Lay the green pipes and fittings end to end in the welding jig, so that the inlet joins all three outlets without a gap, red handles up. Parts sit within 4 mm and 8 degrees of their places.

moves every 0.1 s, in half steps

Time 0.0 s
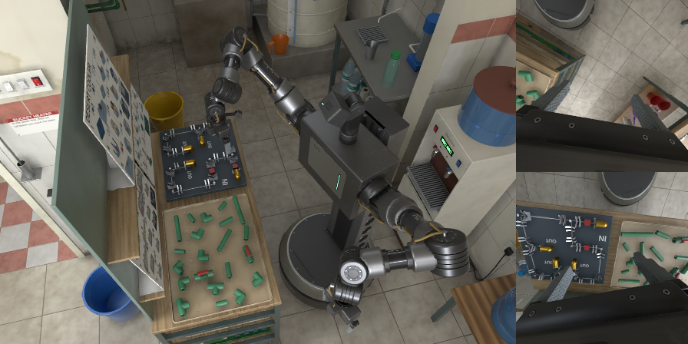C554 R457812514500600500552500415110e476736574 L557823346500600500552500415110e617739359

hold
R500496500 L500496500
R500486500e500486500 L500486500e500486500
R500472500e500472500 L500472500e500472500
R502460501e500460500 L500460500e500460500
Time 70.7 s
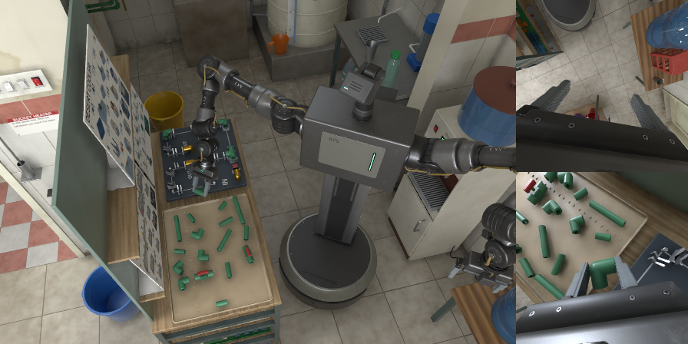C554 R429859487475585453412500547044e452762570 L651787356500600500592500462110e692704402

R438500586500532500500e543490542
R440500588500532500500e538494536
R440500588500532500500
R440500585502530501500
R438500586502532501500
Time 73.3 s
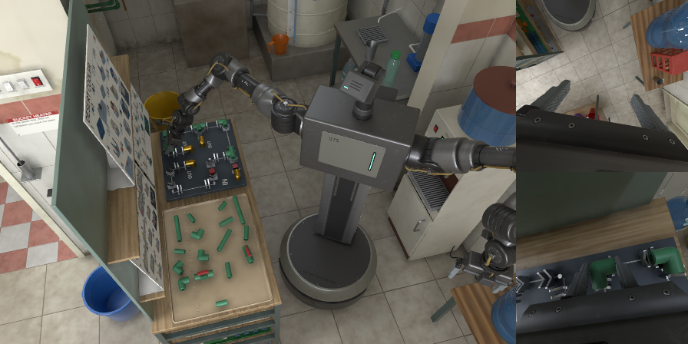C554 R382869555448585488478500598044e463769579 L651787356500600500592500462110e692703402

R501520498
R500516500
R500510500
hold
hold
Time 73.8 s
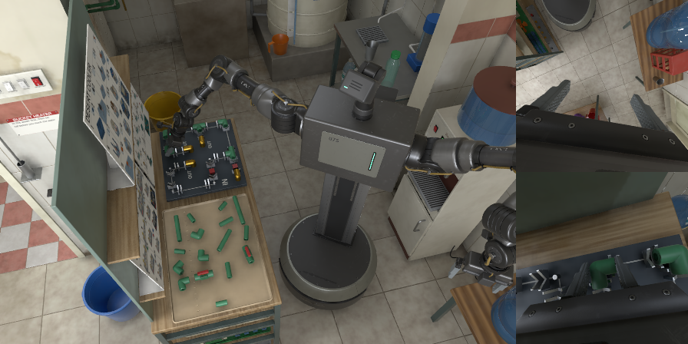C554 R382873555448585488478500598044e462771578 L651787356500600500592500462110e692703402

R500500500500500500510
R500500500500500500509
hold
hold
R500498500
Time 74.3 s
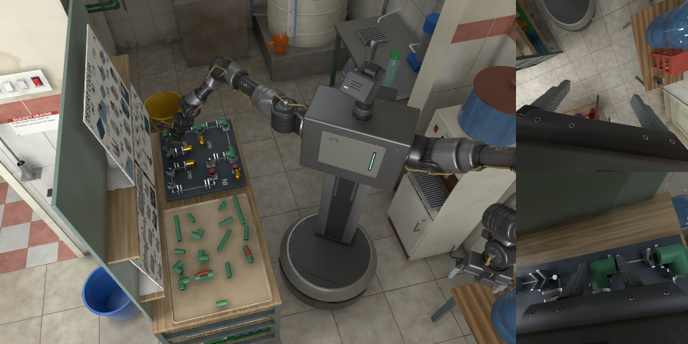C554 R382873555448585488478500598053e462771578 L651787356500600500592500462110e692703402

R501488498
R501474498
R502454497
R503440490
R506446475500502500500e510470507 Le499500502
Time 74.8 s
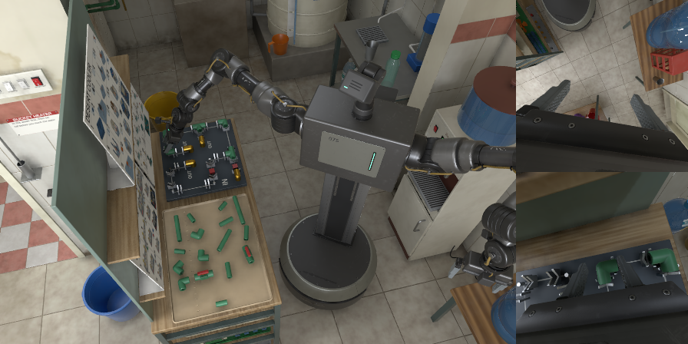C554 R383862553448585489478500598053e463764580 L651787356500600500592500462110e692703402

R511462456500504500482
R514480434500506500500
R518494416500506500500
R520500403498508499500
R524502401498508499500e464512468
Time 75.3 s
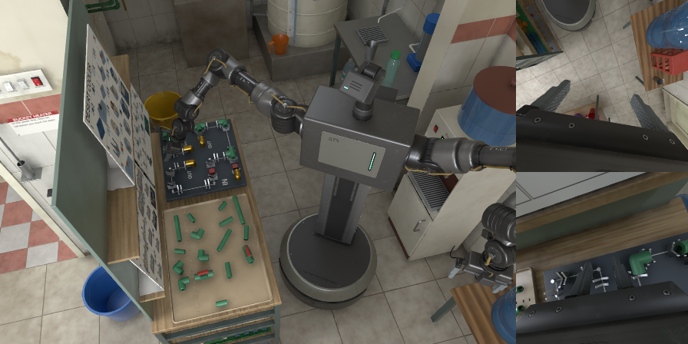C554 R387859532448585491484500599035e459762577 L651787356500600500592500462110e692703402

R526500397500508500500e458514459
R525500399500508500500e451514451
R523500398500508500500
R523500398500508500500
R525500396501508498500
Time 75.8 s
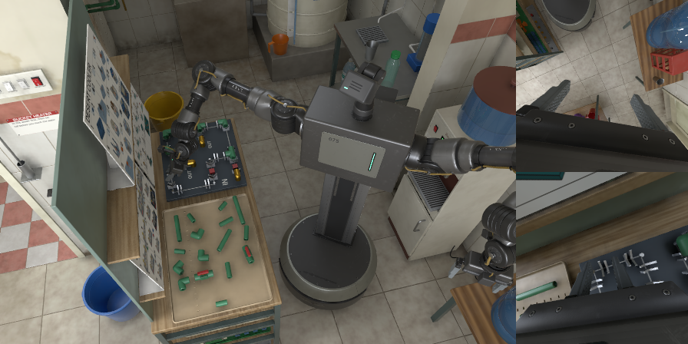C554 R393859505447585495492500600035e446765563 L651787356500600500592500462110e692703402

R523500398501508498500
R524500401500508500500
R524500401500508500500
R525500399500510500500
R525500399500510500500
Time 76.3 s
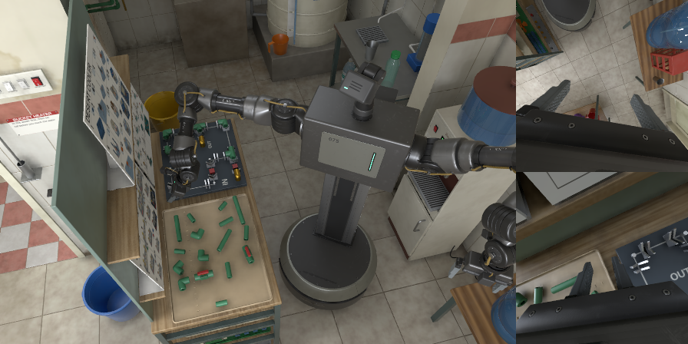C554 R400859478447585499499501600035e431768535 L651787356500600500592500462110e692703402

R523500398501508498500e469504370
R525500399501508498500
R523498398500508500500
R527502400500508500500
R525506402500508500500e509494370
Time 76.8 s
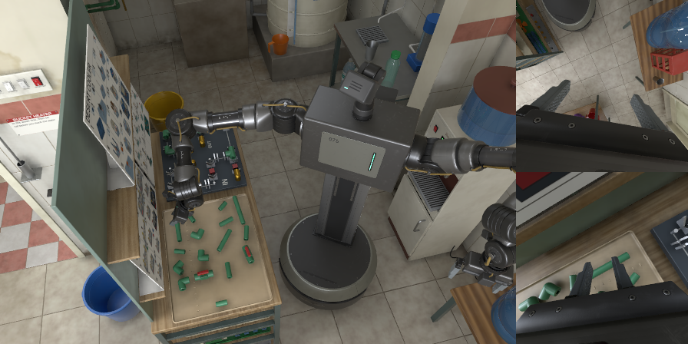C554 R405859453447585503506500600035e426769501 L651787356500600500592500462110e692703402

R525516402500508500500e517488366 Le500500500
R521524408502508501500e523496378
R520538420500508500500e531512394
R514546441e528530426
R509542457500502500500e521532451
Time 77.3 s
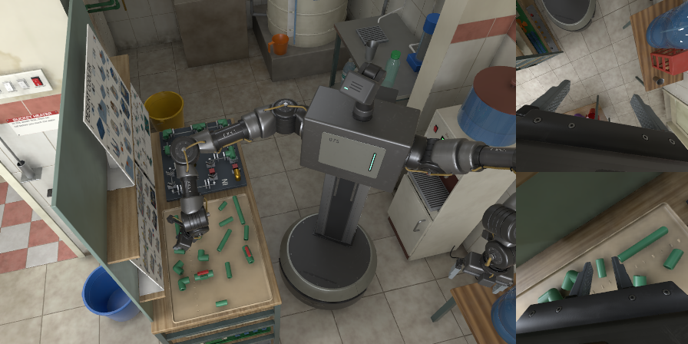C554 R410868429447585507513500599035e432771471 L651787356500600500592500462110e692703402

R505532479e513522472
R503520492e507512488
Re502506497
R500502500
hold
hold
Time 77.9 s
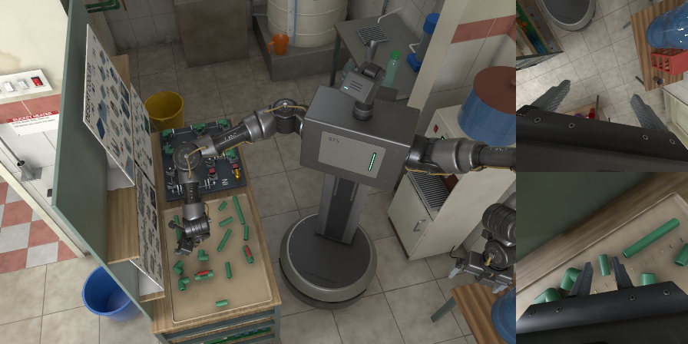C554 R411872427447585507513500599035e434774467 L651787356500600500592500462110e692703402

R500510503498502499500
R500520503
R500530500
R501532498
R500528500
